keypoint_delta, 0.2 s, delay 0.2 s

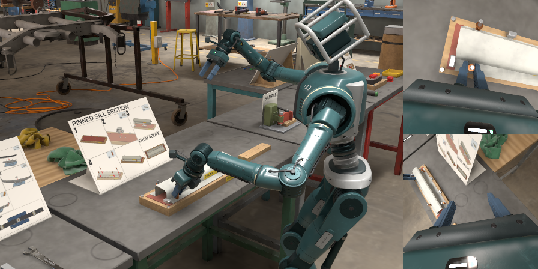R 15 465 2023, -56 78 -27, -43 1 90, 74. L -90 757 1468, -42 84 35, 63 -1 78, 14. Base. Camera 816, 0 35 94, 100 1 0

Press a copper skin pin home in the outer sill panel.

L500508500491500489509500511 B500500500
